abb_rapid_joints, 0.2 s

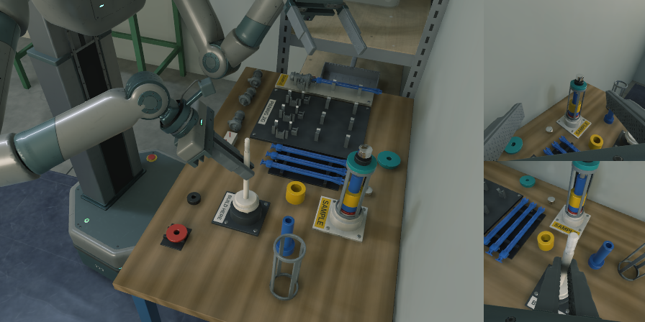R joints 44 54 -44 121 -126 67 23, 645 -245 151, 59 35 -73, 51 -86 0, 11. L joints 36 -14 7 119 28 -97 167, 703 51 303, 71 -61 -35, -57 -79 23, 128. Torso joints 738. Camera 939 -780 787, -35 61 -71, 87 50 1
T_ROB_R: MoveAbsJ [43.6,54.4,-44.4,120.7,-126.0,66.6,23.2], vmax, fine, tool0;
T_ROB_R: g_MoveTo 10.9;
T_ROB_L: MoveAbsJ [35.6,-13.9,7.0,119.2,28.3,-96.9,166.6], vmax, fine, tool0;
T_ROB_L: g_MoveTo 128.0;
Set_torso [737.8];

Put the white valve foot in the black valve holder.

T_ROB_R: MoveAbsJ [42.7,54.7,-45.6,120.2,-127.3,64.7,23.4], vmax, fine, tool0;
T_ROB_R: g_MoveTo 6.4;
T_ROB_L: MoveAbsJ [35.7,-13.9,7.0,119.2,28.3,-97.0,166.6], vmax, fine, tool0;
